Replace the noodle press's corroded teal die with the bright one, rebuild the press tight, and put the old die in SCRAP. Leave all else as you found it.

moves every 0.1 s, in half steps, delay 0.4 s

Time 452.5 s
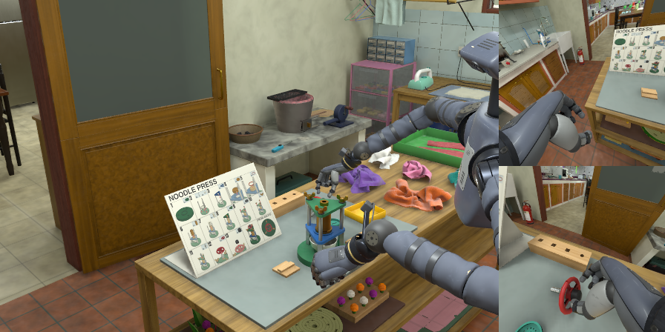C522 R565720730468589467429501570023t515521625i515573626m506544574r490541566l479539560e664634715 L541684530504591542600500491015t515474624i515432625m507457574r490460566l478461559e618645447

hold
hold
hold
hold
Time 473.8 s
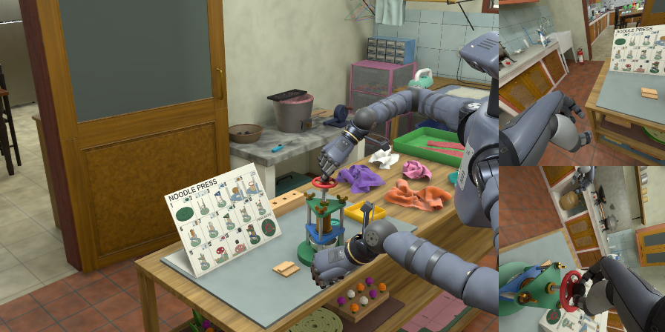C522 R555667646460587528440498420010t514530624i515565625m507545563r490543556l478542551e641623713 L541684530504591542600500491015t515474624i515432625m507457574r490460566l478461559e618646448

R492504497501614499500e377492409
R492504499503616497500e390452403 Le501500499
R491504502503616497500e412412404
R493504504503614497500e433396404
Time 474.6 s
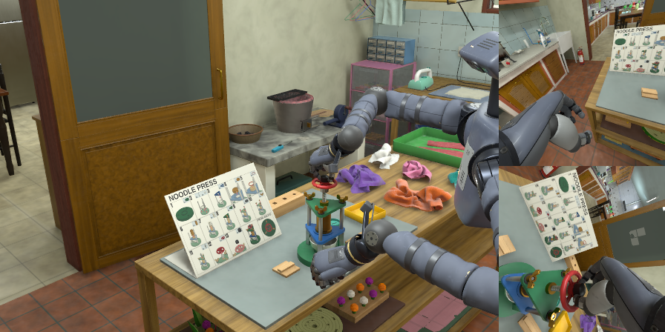C522 R553668645527587540419498559010t514530624i515565625m507545563r490543556l478542551e600616685 L541684530504591542600500491015t515474624i515432625m507457574r490460566l478461559e618645448

R500502506500572500500e489488467
R501500504499540501500
hold
R501502499499502499500
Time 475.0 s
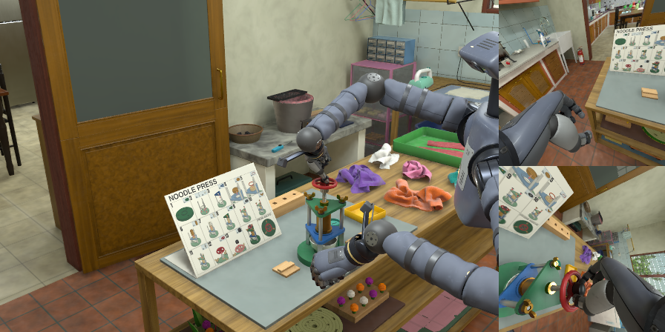C522 R553668646549587507492497600010t515530624i515565625m507545563r490543556l478542551e591601666 L541684530504591542600500491015t515474624i515432625m507457574r490460566l478461559e618645448

hold
hold
R501502499t502510497i502488496
Rt501504499i501495499
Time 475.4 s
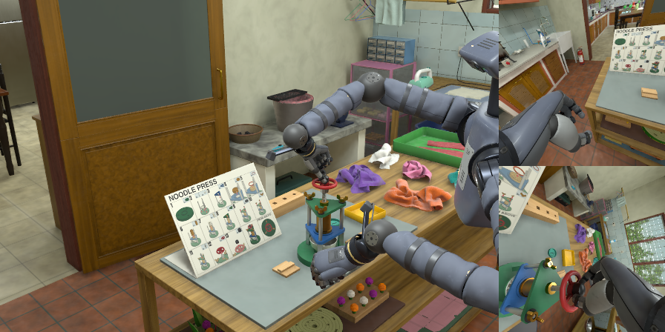C522 R553668646548587494518497598010t515530624i515565625m507545563r490543556l478542551e590599663 L541684530504591542600500491015t515474624i515432625m507457574r490460566l478461559e618645448

Rt500499500i500501500
Rt500498500i500502500
Rt500497500i500503500
Rt500497500
hold
Rt500497500m500499503r500498502l500499502
R500500500500496500500m500499506r500499504l500499503
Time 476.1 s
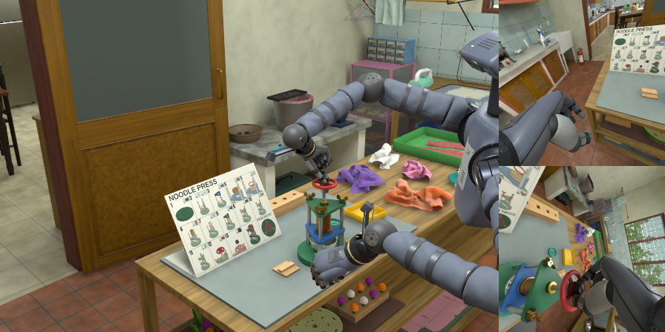C522 R553668646549587493518498598013t515529624i515568625m507545563r490543556l478542551e590600662 L541684530504591542600500491015t515474624i515432625m507457574r490460566l478461559e618645448

R501498499498464504500r500498507l501498506e510476505
R503496497495422510500m500500506l501499504
R504494496494398511500t500499500m500500502r500500504l500500502e536446535
R507496493494390511500m500500502r500500502l500500502
R509498495492390512500m500500502r500500502e553458560
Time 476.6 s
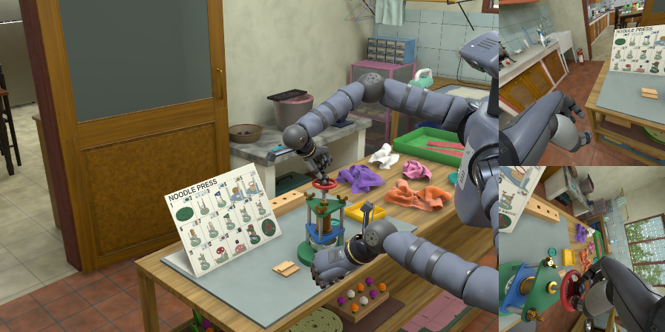C522 R553668646549587494516498599017t515525624i515569625m507544566r490542558l478541552e590600662 L541684530504591542600500491015t515474624i515432625m507457574r490460566l478461559e618645448

R507498496490392509500e562470573
R507500499490392506500m500500502r500500502l501500501e574486587
R508500501488392505500m500500502r500499501l501500501
R510498502486394502500r500499501e600522604
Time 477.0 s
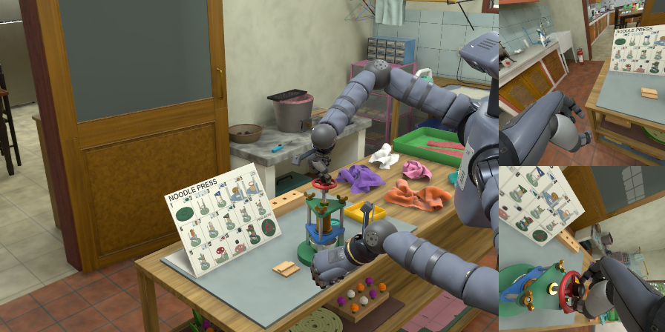C522 R553668646536591522448500586018t515524624i515569625m507544570r490541563l478540557e597589669 L541684530504591542600500491015t515474624i515432625m507457574r490460566l478461559e618645448

R508500503486396499500l500499501e602526591
R505500503489412499500e584524565
R503500503492434497500e555508534
R500500503493446495500e536494516
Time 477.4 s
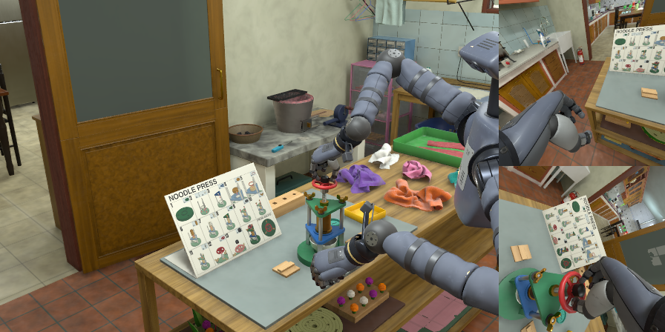C522 R553667646507594533402500519018t515524624i515569625m507543573r490541566l479540558e613586688 L541684530504591542600500491015t515474624i515432625m507457574r490460566l478461559e618645448

R498500504495448497500
R498500504495448497500e521528521
R500500506496450496500e515556529
R501502507496450496500
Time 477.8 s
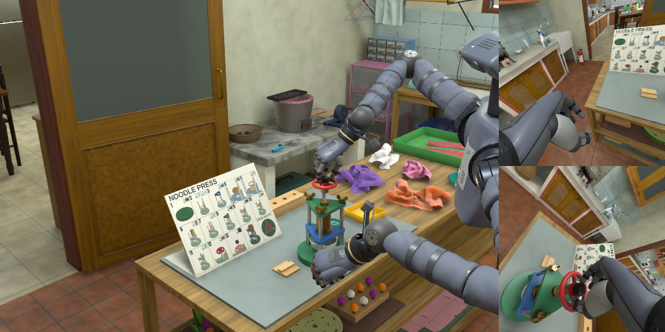C522 R555667646489596524411501454018t515524624i515569625m507543574r490540566l479539559e630590702 L541684531504591542600500491015t515474624i515432625m507457574r490460566l478461559e618645448

R501502504496448496500
R500500500498444494500
R500500500499430493500
R499500501498418491500
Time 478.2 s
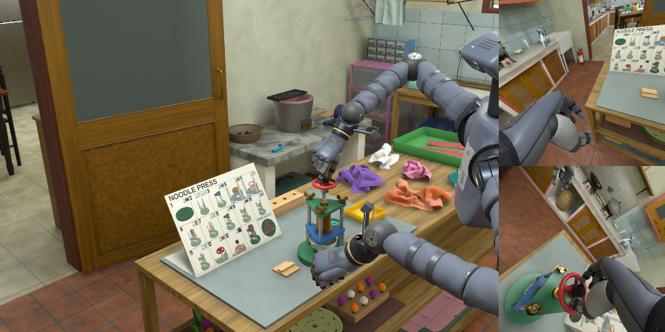C522 R554667646484598515436501423018t515524624i515569625m507544574r490540566l478539559e635595706 L541684530504591542600500491015t515474624i515432625m507457574r490460566l478461559e618645448

R497500503499408490500e430526469
R496500501501398489500
R497500500503392489500e402510435
R497500497506390489500
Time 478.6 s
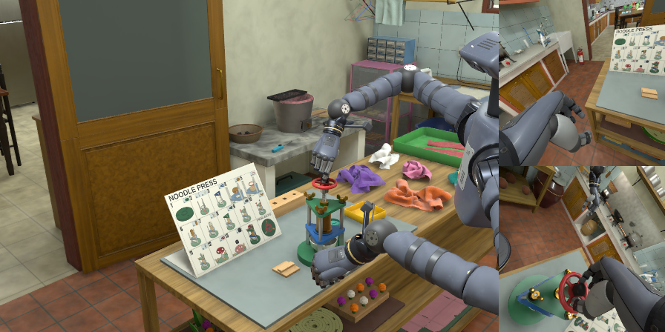C522 R554667646484599505475501403018t515524624i515569625m507544574r490540566l478539559e631605707 L541684530504591542600500491015t515474624i515432625m507457574r490460566l478461559e618645448

R497500497510390491500e412496415
R499500499513390494500
R500498500512418495500
R501500501506464498500
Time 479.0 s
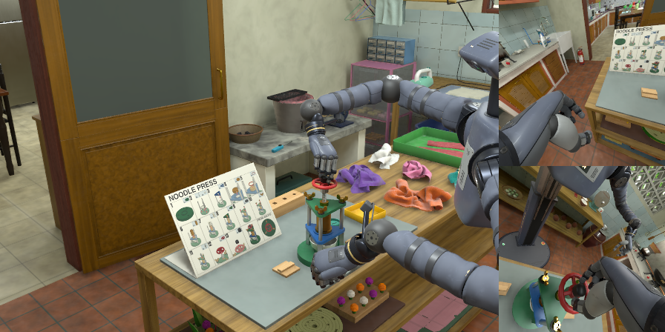C522 R554667647492600495549500413018t515524624i515569625m507544574r490540566l478539559e614610698 L541684531504591542600500491015t515474624i515432625m507457574r490460566l478461559e618645448

R500500503503492500500
R501500504
hold
Rt500504500i500496500
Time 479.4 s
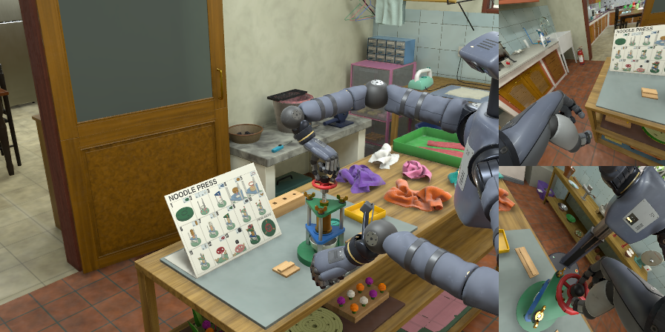C522 R554667646500600499595499470018t515524624i515569625m507544574r490540566l478539559e599610682 L541684530504591542600500491015t515474624i515432625m507457574r490460566l478461559e618645448

hold
Rt500504500i500496500
Rt500499500i500496500
Ri500496500
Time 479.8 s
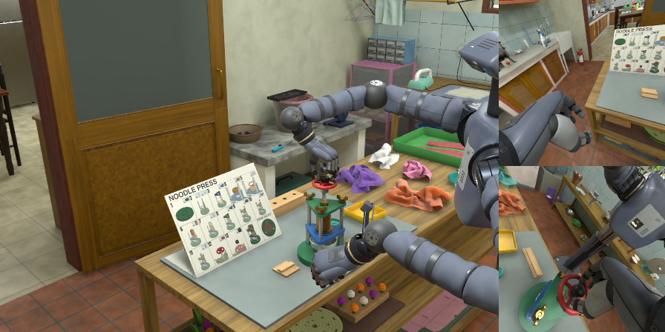C522 R554667646500600499596500473018t515524624i515569625m507544574r490540566l478539559e598610681 L541684531504591542600500491015t515474624i515432625m507457574r490460566l478461559e618645448

Rt500501500i500499500
Rt501506499i501496499r500500499
Rt501510498i501492497m500500497r500500497l501500497
R500502503500530500500e508494512
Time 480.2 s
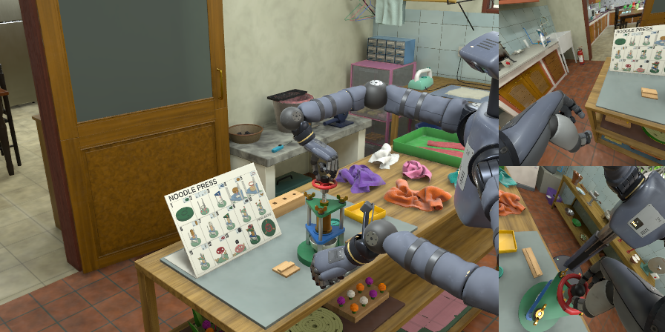C522 R554667646500600500596500473013t515526624i515565625m507544574r490540566l478539559e598610681 L541684530504591542600500491015t515474624i515432625m507457574r490460566l478461559e618645448

R500504503501576501500t500509498i501491498m500500497r500500497
R500502503501602501500m500500497r500500497l501501497e549500558
R501502504500610500500t501510498i502490497m500500497r500500497
R501504504499612501500t502511497i502488496m500500497r500500497l500501498e579494571
R500504503499614501500t503511497m500500497r500500497l500500498
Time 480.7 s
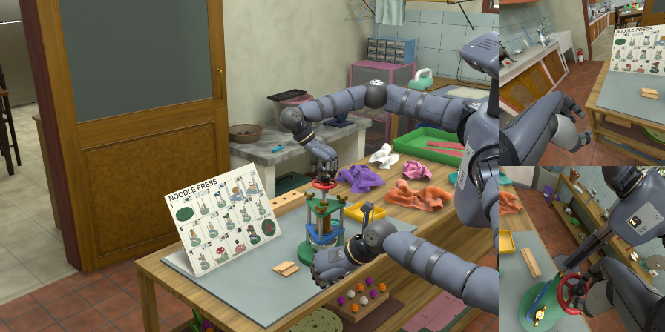C522 R554667646500600500593500464011t515528624i515564625m507544571r490540564l479539557e599610682 L541684530504591542600500491015t515474624i515432625m507457574r490460566l478461559e618645448

R500502503500614500500m500500497l500500498e586484558
R501502504501612501500m500500497r500501498l500501498
R503502503500602503500m500500497e570466531
R501502501497586503500
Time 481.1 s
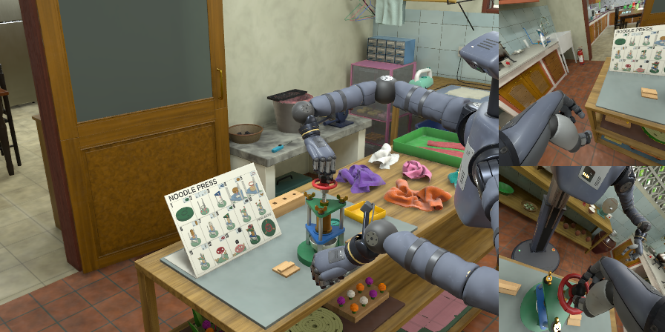C522 R554668646500600501539501408010t514529624i516564625m507544568r490540560l479540554e612609696 L541684530504591542600500491015t515474624i515432625m507457574r490460566l478461559e618645448

R501502501499576501500t501510498m500501499r499501499l500501499e533450501
R501502501500568500500
R503502500501560501500
R503502500501556501500r500501499e503452482
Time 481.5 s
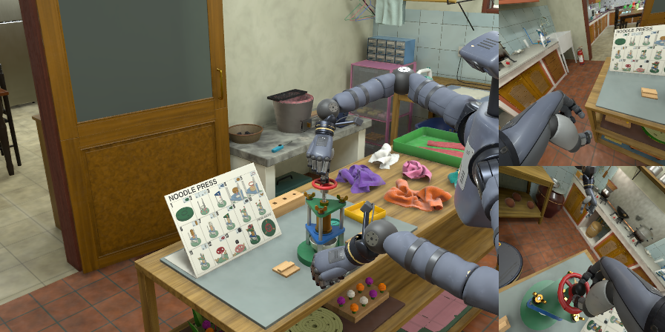C522 R554668646500600501459502409010t515529624i515564625m507544564r490540558l479541552e629604706 L541684530504591542600500491015t515474624i515432625m507457574r490460566l478461559e618645448

R503502500500554500500e502480493
R503502500500560500500e496516504
R501502501500568500500e485542510
R501502501501576501500e471552507
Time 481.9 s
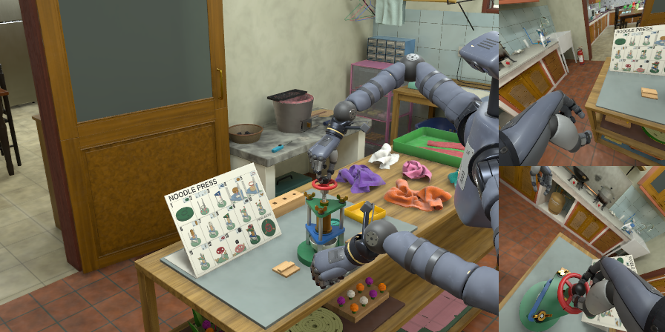C522 R554668646500600501419500442011t515529624i515564625m507545563r490541557l478542551e633592704 L541684530504591542600500491015t515474624i515432625m507457574r490460566l478461559e618645448

R501502501503586500500e451546493
R501502501500600500500
R500502500500610500500
R500502500503612500500e411486429
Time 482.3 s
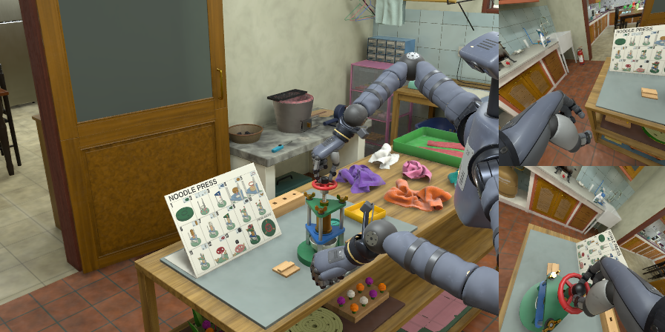C522 R554668646500600500401500484010t515529624i515565625m507545563r490542556l478542551e632594704 L541684530504591542600500491015t515474624i515432625m507457574r490460566l478461559e618645448

R500502500503612500500e417480421
R500502500501612501500e428490425
R500502500500610500500e440492430
R501502501500610500500e452478428
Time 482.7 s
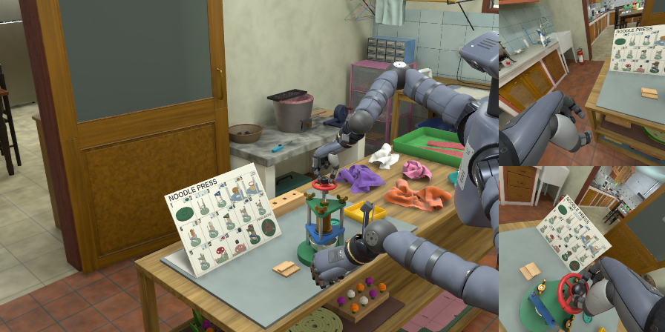C522 R554668647500600500416500555011t516529624i515564625m507545563r490542556l478542551e618599698 L541684530504591542600500491015t515474624i515432625m507457574r490460566l478461559e618645448

R501502501500586500500e468478443
R500500500500540500500
R500500500500510500500
hold
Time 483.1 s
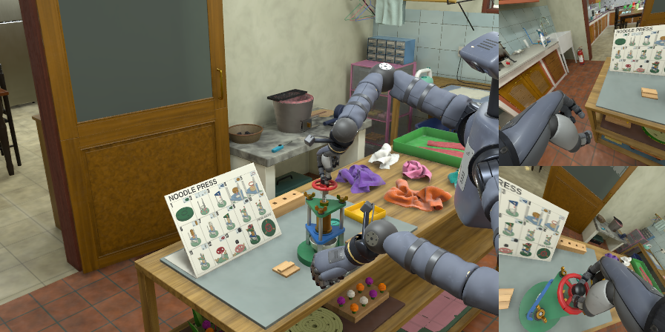C522 R554669646500600500486500599011t516529624i515564625m507545563r490542556l478542551e603596682 L541684530504591542600500491015t515474624i515432625m507457574r490460566l478461559e618645448

hold
Rt500506499i501494499
Rt500500499i500499500
Rt500498500i500501500
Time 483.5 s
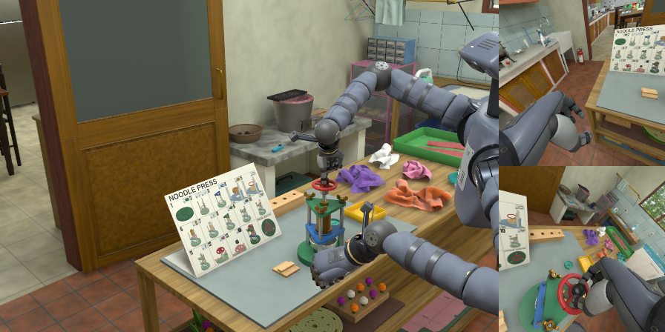C522 R554669646500600501526499597011t515528624i516564625m507545563r490542556l478542551e599593675 L541684530504591542600500491015t515474624i515432625m507457574r490460566l478461559e618645448

Rt500497500i500502500
Rt500497500i500503499
Ri500502500
Ri500502500m500499504r500499502l500499502
Rm500499506r500499506l500498505
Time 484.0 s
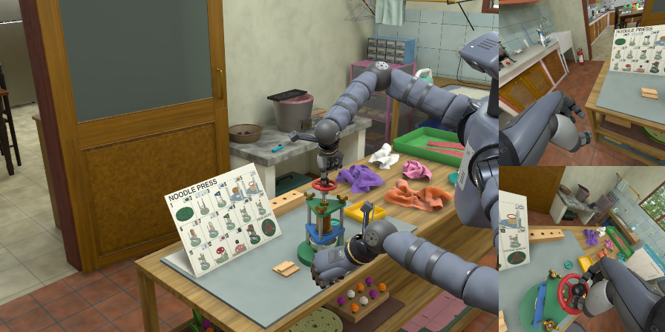C522 R554669646500600501525499597014t515527624i515565625m507545563r490542556l478542551e599593675 L541684530504591542600500491015t515474624i515432625m507457574r490460566l478461559e618645448

R501500501500474500500i500502500m499500506r500499506l500499504
R500500503500430500500m499500506
R501500501500400500500m500500505r500500502l500500502e541478544
R503498500500390500500m500499503r500500502
R503498500500388500500m500500502r500500502e566488565
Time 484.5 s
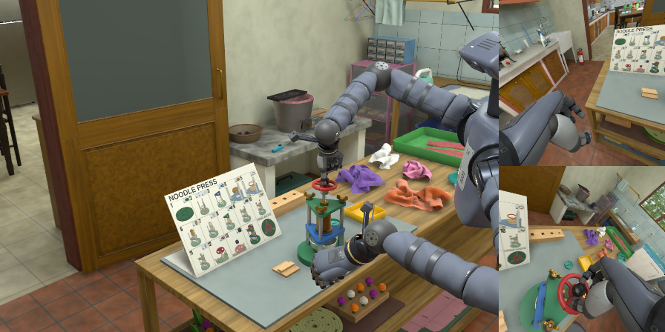C522 R554669646500600501525499597017t515524624i515568625m507544567r490541559l478540553e599594675 L541684530504591542600500491015t515474624i515432625m507457574r490460566l478461559e618645448

R501500501500388500500r500500502l501500502
R500500500499390499500r500500502
R500500500499390499500e584520567
R500500503500398500500l500499501
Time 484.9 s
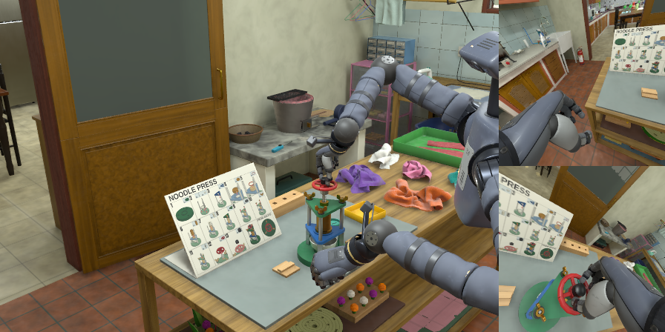C522 R554669646500600501459499591018t515524624i515570625m506543573r490541563l478540557e607590684 L541684530504591542600500491015t515474624i515432625m507457574r490460566l478461559e618645448

R501500501499412501500e557510535
R500500500500422500500
R499500501500430500500
R497500503497436500500
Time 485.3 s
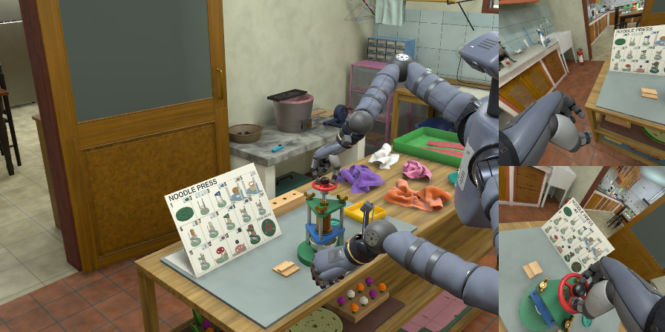C522 R554669646501600501404501529018t515524624i515570625m506543574r490541566l479540558e624592699 L541684530504591542600500491015t515474624i515432625m507457574r490460566l478461559e618645448

R497500503497438500500e509546519
R499498501500438500500e500574521
R501502501500432500500e493582517
R501502501500426500500
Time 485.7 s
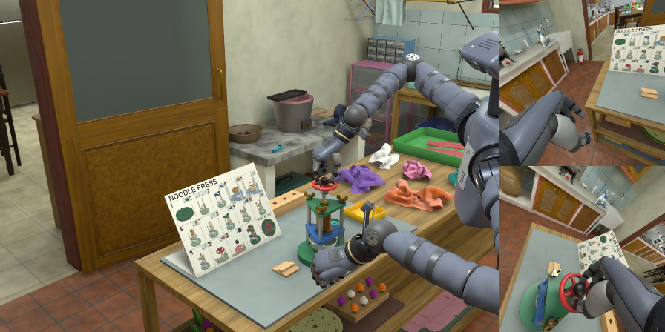C522 R554669646500600501405501468018t515524624i515570625m506543574r490541566l478539559e633594705 L541684530504591542600500491015t515474624i515432625m507457574r490460566l478461559e618645448

R500500500500420500500
R499500499500408500500
R499500499500398500500
R499500499500392500500
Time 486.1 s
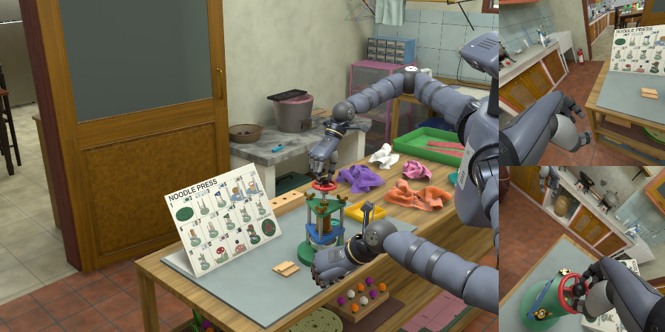C522 R554669646500600500431501428018t515524624i515570625m506543574r490541566l478539559e633608709 L541684530504591542600500491015t515474624i515432625m507457574r490460566l478461559e618645448

R500500500500390500500e417506443
R500500500501388499500
R500500500503388500500
R501500499503388500500e433494431
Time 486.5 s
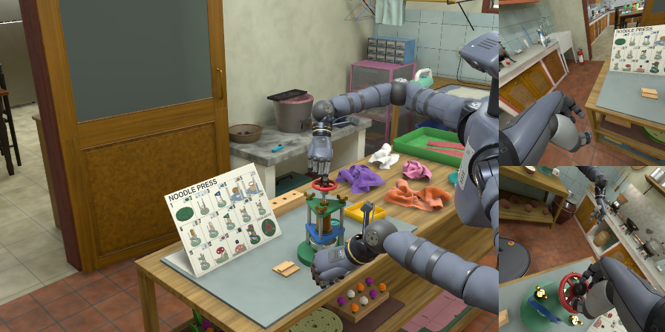C522 R554669647500600500492500400018t515524624i515570625m506543574r490541566l478539559e623615704 L541684530504591542600500491015t515474624i515432625m507457574r490460566l478461559e618645448

R500500500503394500500e444474434
R499500501503430500500e466472455
R501500501503474500500
hold
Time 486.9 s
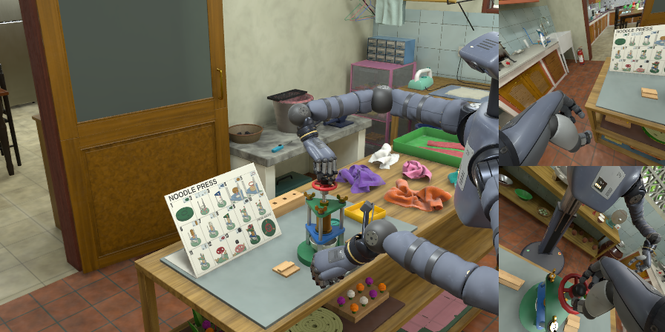C522 R554669646500600499570500428018t515524624i515570625m506543574r490541566l478539559e605618691 L541684530504591542600500491015t515474624i515432625m507457574r490460566l478461559e618645447

hold
hold
hold
Rt500504500i500497500
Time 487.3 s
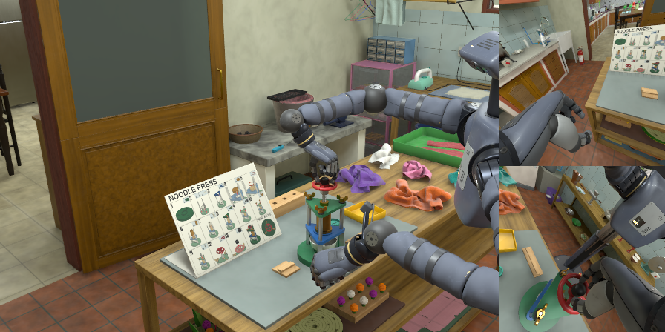C522 R554669646500600500596500473018t515524624i515570625m506543574r490541566l478539559e598614682 L541684530504591542600500491015t515474624i515432625m507457574r490460566l478461559e618645448

hold
Ri500497500
Rt500499500i500497500
Rt500498500i500497500
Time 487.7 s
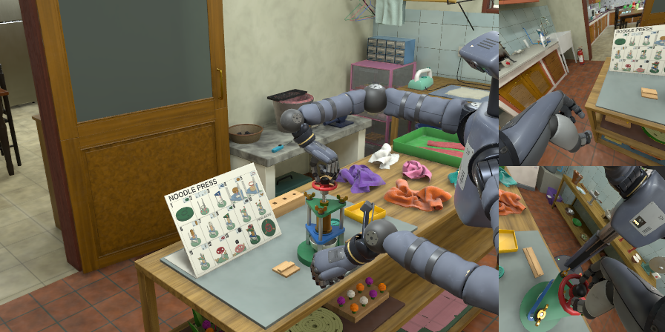C522 R554669647500600500596500473018t515524624i515570625m506543574r490541566l478539559e598613682 L541684530504591542600500491015t515474624i515432625m507457574r490460566l478461559e618645448

Ri500497500
Ri500497500
Ri500496500
Rt500501500i499500500
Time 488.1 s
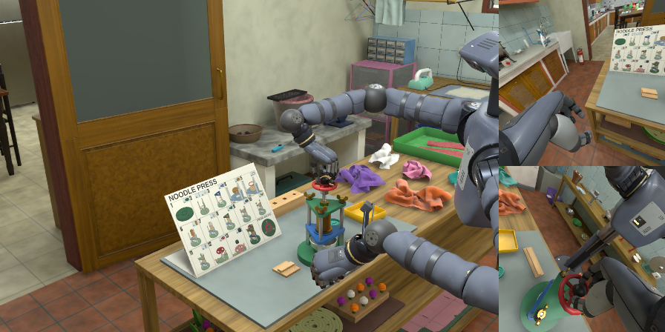C522 R554669647500600501596500473014t515526624i516567625m506543574r490541566l478539559e598613682 L541684530504591542600500491015t515474624i515432625m507457574r490460566l478461559e618645448

R499500501t500505499i500496499r500500499
Rt501510498i501492497m500500497r500500497l501501498
hold
R500500500500522500500i501491498m500500497r500500497l501501497
R499500499500566500500m500500497r500500497e526500533
R499500499499598501500m500500497l500500498
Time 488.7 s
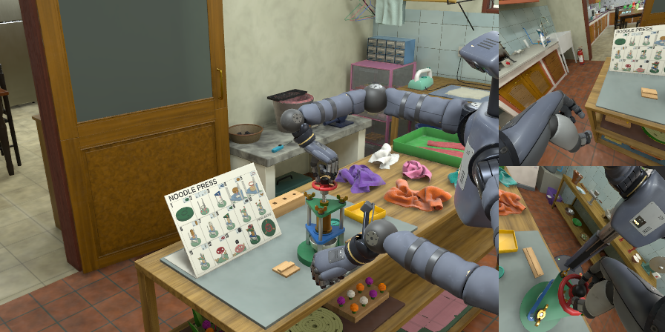C522 R554669647500600501596500473013t515526624i515564625m506544574r490541566l478539559e598613682 L541684530504591542600500491015t515474624i515432625m507457574r490460566l478461559e618645448

R499500501499610501500m500500497r500500497l500500498e561500566
R499500501499612501500t499509498i501490497m500500497l500500498
R499500501501612501500t500510498i502488496m500500497r500501497l500501498e584494567
R499500501500610503500i502487496m500500497l500501498
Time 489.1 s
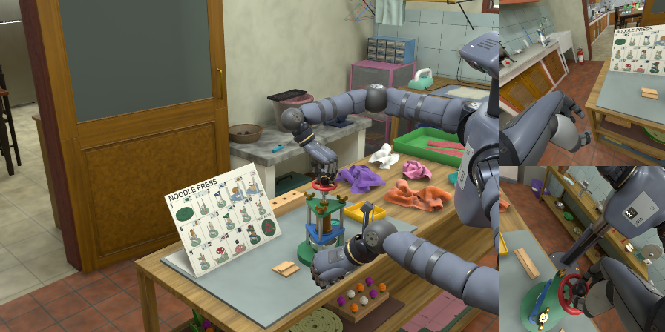C522 R554669646500600501587500451011t516528624i515564625m506544570r490541562l479540556e601614685 L541684530504591542600500491015t515474624i515432625m507457574r490460566l478461559e618645448

R499500501500608503500m500500497r500501498l500501498e579480547
R499500501499602501500t500510497i502488496m500501498r500501498l500501498
R499500501499588501500e554468522
R499500501500576503500e536454508
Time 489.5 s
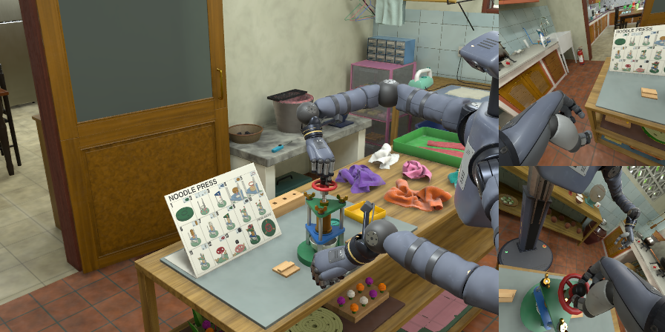C522 R554669646500600501521501402011t516528624i515564625m507544566r490541559l479540553e616613700 L541684530504591542600500491015t515474624i515432625m507457574r490460566l478461559e618645448

R499500501500570503500
R501498501499566501500e516450494
R501500501500562500500e505470493
R501500501500562500500e500502500
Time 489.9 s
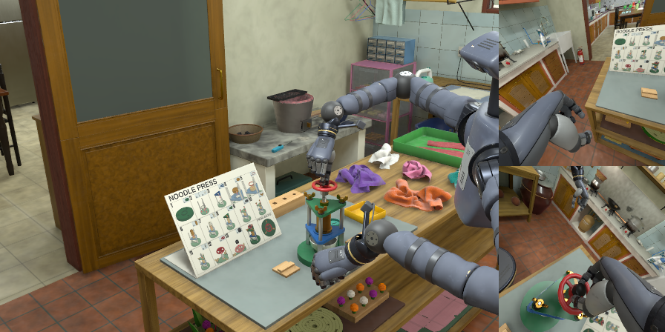C522 R554670646501600501448501414011t516528624i516563625m507545563r490542556l478542551e630608707 L541684530504591542600500491015t515474624i515432625m507457574r490460566l478461559e618645447

R501500501500570500500e490530504
R501500501500580500500
R501500501500586500500
R500500500500596500500
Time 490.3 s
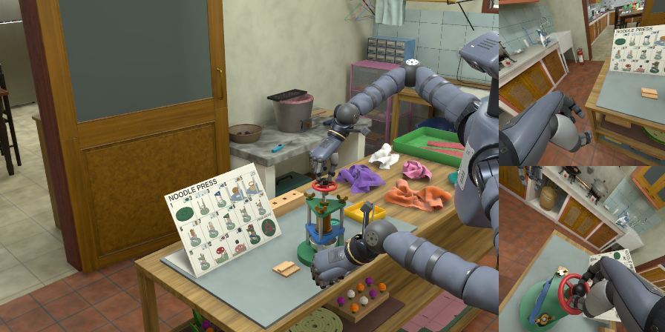C522 R554670646500600500413500450011t515528624i516563625m507545563r490542556l478542551e634599707 L541684530504591542600500491015t515474624i515432625m507457574r490460566l478461559e618645447

R500500500500608500500
R500500500501612499500e410484435
R501500501501612499500
R501500501501612501500e422498427
